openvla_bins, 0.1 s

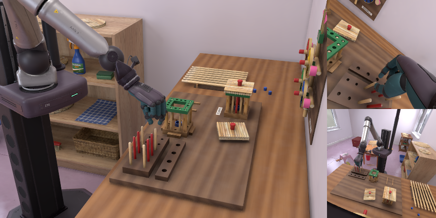R -26 38 1118, 9 90 42, 94 7 -34, 7, tips 16 31 125, 16 62 125, 6 44 73, -10 40 66, -22 39 58. Base. Camera 684, 0 -89 -45

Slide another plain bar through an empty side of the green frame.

128 128 128 128 128 128 17 128 128 128 128 129 128 128 128 128 128 128 128 128 128 128 128 128 128
